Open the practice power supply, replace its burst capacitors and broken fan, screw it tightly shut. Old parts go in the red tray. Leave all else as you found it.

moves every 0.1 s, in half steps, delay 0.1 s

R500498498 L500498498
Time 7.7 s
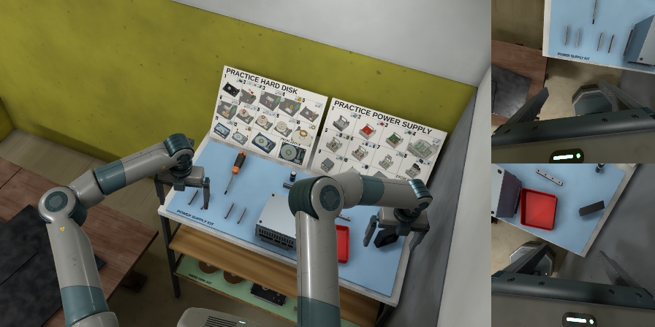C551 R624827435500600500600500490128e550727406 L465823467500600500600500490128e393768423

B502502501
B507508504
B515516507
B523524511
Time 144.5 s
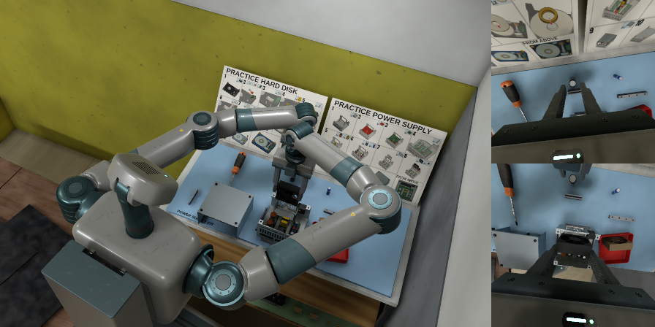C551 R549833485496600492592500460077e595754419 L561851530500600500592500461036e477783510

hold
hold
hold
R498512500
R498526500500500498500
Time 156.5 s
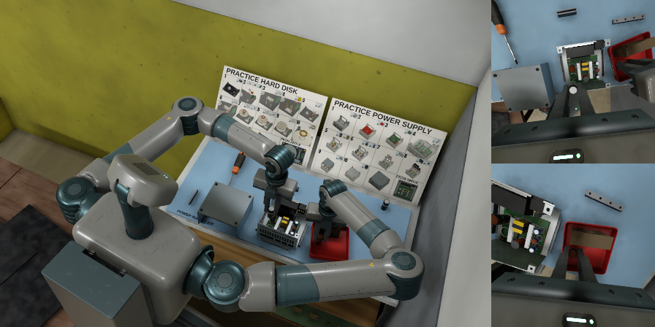C551 R579863461500600500599500483021e607772384 L536839473500600500592500461021e466778521

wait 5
L498498500
hold
hold
R496498499500500500511
hold
hold
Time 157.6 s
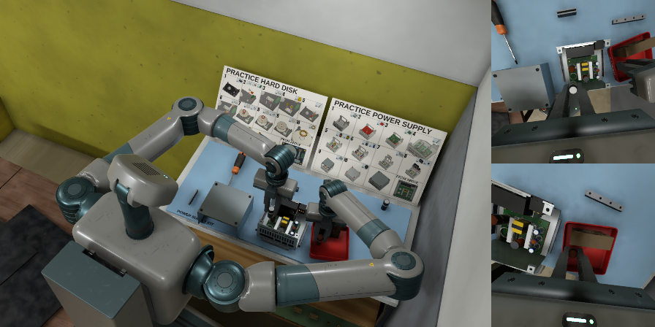C551 R579863461500600500599500483032e607773384 L536839473500600500592500461021e466778521

hold
R498486498 L498508500500502500500
R498464498 L500528502
R498436500 L502550502500502498500
R498408500 L502570502500502498500
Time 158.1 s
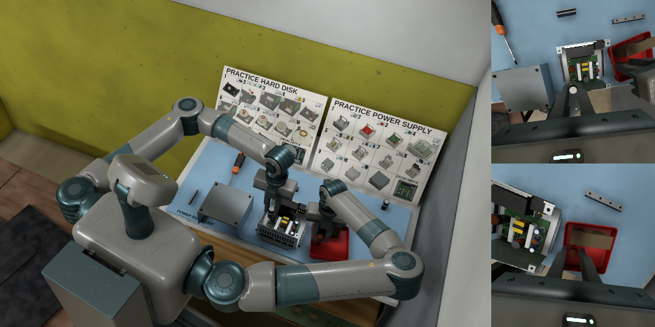C551 R579861460500600500599500483032e607771383 L536842473500600500592500461021e466780521

R498398500 L498580502
R498406500e495460491 L498580502e498546498
R496430499 L496568499
R496458499 L498550500
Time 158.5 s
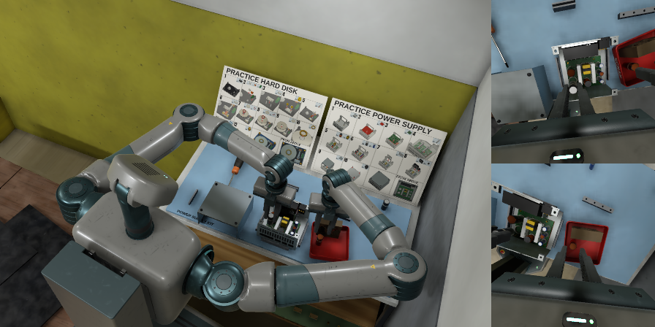C551 R579846461500600500599500483032e606765381 L536854473500600500592500460021e466787521

L498534498
L498524500
L498516500
L496510499
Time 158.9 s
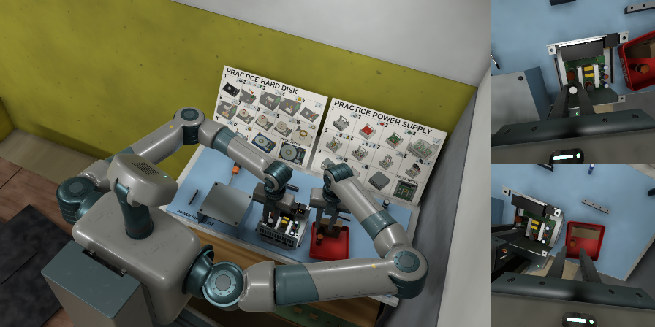C551 R579843461500600500599500483032e606764381 L537860473500600500592500460021e466790521

hold
hold
L496504499
L498508500
L498512500
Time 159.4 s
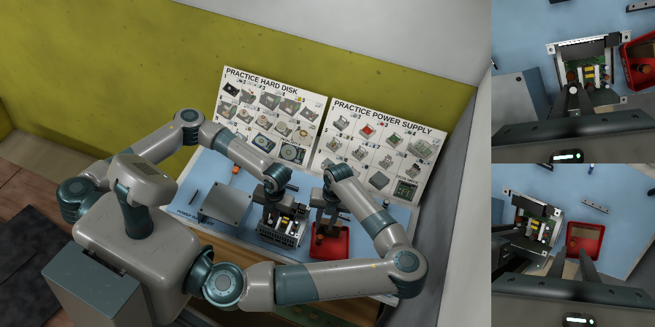C551 R579843461500600500599500483032e606764381 L536861473501600500592499460021e466791521

L498516500
L498518500
L498520500
R500498500
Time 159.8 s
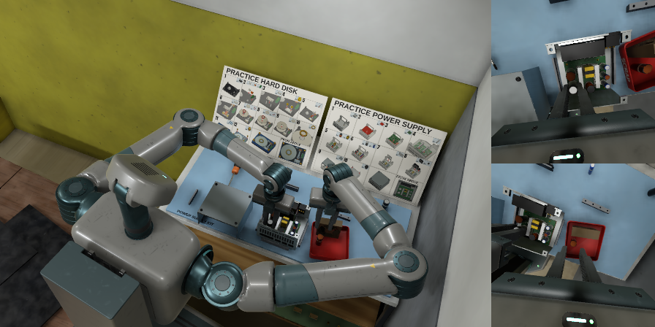C551 R579843461500600500599500483032e606764381 L536861473501600500592499460021e466791521

hold
L498516500
L498510500
L498506500
L498504500
hold
